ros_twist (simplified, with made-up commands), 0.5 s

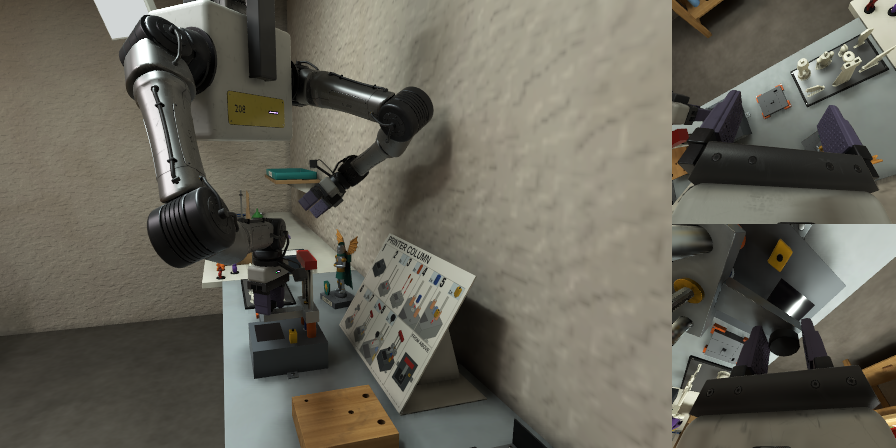R 145 -55 138, 0 0 -100, 1 -100 0, 41. L 57 278 322, -65 -40 -64, -20 91 -37, 94. Camera 725 -807 505, -46 87 -18, 88 47 0

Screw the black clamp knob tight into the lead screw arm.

right_twist: {linear: {x: 0.001, y: 0.000, z: 0.000}, angular: {x: 0.00, y: 0.00, z: 0.01}}
right_gripper: {position: 0.027}
left_twist: {linear: {x: 0.000, y: 0.000, z: 0.000}, angular: {x: 0.00, y: 0.00, z: 0.00}}
left_gripper: {position: 0.094}
